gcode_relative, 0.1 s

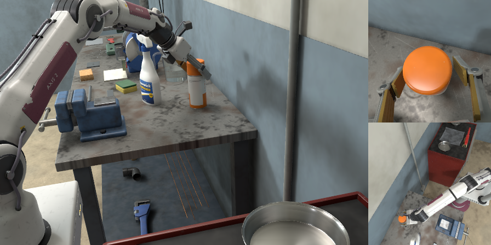R 574 622 129, 58 31 -76, 47 -88 0, 86. Camera 283 -650 521, 16 90 -41, 98 -21 -8

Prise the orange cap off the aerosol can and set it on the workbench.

G91 G1 X0.0 Y0.0 Z0.0 A0.0 B0.0 C0.0 S59.3
